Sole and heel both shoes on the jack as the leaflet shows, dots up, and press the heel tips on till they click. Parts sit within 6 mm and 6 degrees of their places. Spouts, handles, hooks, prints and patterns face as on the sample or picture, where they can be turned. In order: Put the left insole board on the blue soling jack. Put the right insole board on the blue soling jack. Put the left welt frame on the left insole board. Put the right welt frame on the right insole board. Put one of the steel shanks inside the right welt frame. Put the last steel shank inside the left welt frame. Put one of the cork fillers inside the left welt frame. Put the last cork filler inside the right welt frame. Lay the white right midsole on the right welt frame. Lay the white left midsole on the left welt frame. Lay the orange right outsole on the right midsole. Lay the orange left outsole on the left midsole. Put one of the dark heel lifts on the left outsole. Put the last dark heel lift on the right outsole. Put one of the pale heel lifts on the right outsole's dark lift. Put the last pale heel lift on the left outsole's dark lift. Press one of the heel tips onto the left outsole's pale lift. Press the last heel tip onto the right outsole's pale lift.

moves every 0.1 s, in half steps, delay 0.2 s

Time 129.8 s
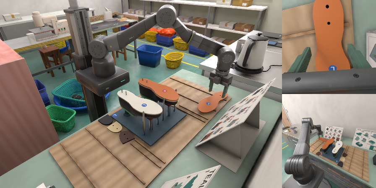C534 R606652465500600500562500422073e532547497

R500520500
R497506499
R496500500
hold
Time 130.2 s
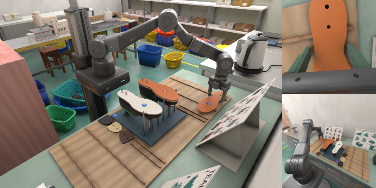C534 R606657465500600500562500422073e533551497

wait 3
R498498501
hold
hold
R498498501
hold
hold
R496498501500500500495
hold
hold
